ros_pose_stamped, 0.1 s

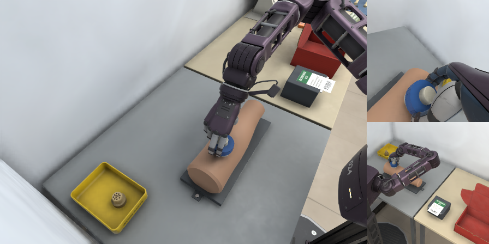R 393 -2 910, 0 0 -100, 9 100 0, 51, tips 12 8 105, 20 72 105, 5 72 105, -8 33 53, -17 33 48. Camera 338 332 1368, 28 -59 -76, -90 -43 0
pose: {position: {x: 0.3933, y: -0.0021, z: 0.9102}, orientation: {x: -0.047, y: -0.999, z: 0.001, w: 0.001}}
gripper: {position: 0.0512}
thumb: {thumb_x: 0.0122, thumb_y: 0.0080, thumb_z: 0.1046}
index: {index_x: 0.0200, index_y: 0.0721, index_z: 0.1055}
middle: {middle_x: 0.0054, middle_y: 0.0715, middle_z: 0.1053}
ring: {ring_x: -0.0081, ring_y: 0.0333, ring_z: 0.0528}
little: {little_x: -0.0175, little_y: 0.0330, little_z: 0.0479}

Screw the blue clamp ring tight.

pose: {position: {x: 0.3919, y: -0.0021, z: 0.9100}, orientation: {x: -0.216, y: -0.976, z: 0.001, w: 0.001}}
gripper: {position: 0.0365}
thumb: {thumb_x: 0.0141, thumb_y: 0.0257, thumb_z: 0.1024}
index: {index_x: 0.0191, index_y: 0.0620, index_z: 0.1044}
middle: {middle_x: 0.0053, middle_y: 0.0625, middle_z: 0.1032}
ring: {ring_x: -0.0082, ring_y: 0.0333, ring_z: 0.0515}
little: {little_x: -0.0169, little_y: 0.0330, little_z: 0.0463}
